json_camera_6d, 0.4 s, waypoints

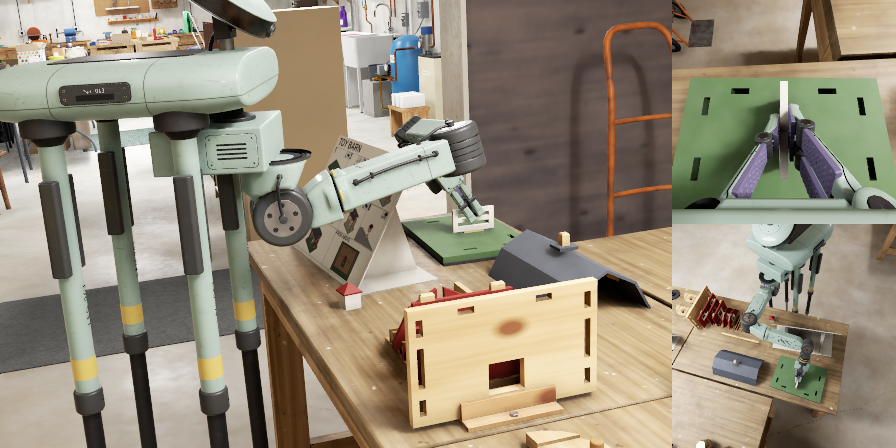R 330 -30 2095, 61 72 32, 21 24 -95, 8. Base. Camera 614, -7 -96 -26
{"arm": {"position": [0.330, -0.030, 2.095], "rotation": [0.764, -0.645, 0.005, 0.211, 0.242, -0.947], "gripper": 0.008}, "base": [0.000, 0.000, 0.000]}

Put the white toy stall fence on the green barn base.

{"arm": {"position": [0.331, -0.025, 2.096], "rotation": [0.764, -0.645, 0.005, 0.211, 0.242, -0.947], "gripper": 0.000}, "base": [0.000, 0.000, 0.000]}
